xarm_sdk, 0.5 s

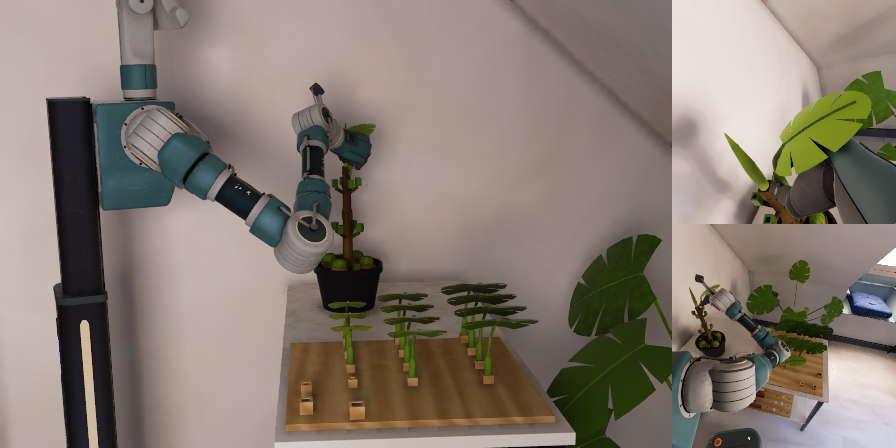R 543 54 373, 19 79 -58, 97 -23 0, 1, tips 15 36 123, 16 59 125, 7 45 63, -10 43 56, -22 42 51. Base. Camera -196 -1810 594, 35 92 -19, 93 -35 -2
arm.set_servo_cartesian([542.9, 53.8, 373.3, -179.7, -54.7, 76.5])
arm.set_gripper_position(5)
arm.move_thumb(15.3, 36.1, 123.2)
arm.move_index(15.9, 58.6, 124.8)
arm.move_middle(6.7, 44.7, 62.7)
arm.move_ring(-10.0, 43.1, 56.3)
arm.move_little(-21.8, 41.7, 50.7)
base.move(0.0, 0.0, 0.0)

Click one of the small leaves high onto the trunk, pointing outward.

arm.set_servo_cartesian([543.0, 53.4, 367.2, -180.5, -54.8, 74.6])
arm.set_gripper_position(0)
arm.move_thumb(17.0, 50.7, 117.9)
arm.move_index(18.6, 44.0, 119.2)
arm.move_middle(6.7, 44.8, 62.7)
arm.move_ring(-10.2, 43.3, 56.2)
arm.move_little(-21.0, 40.9, 51.2)
base.move(0.0, 0.1, 0.0)
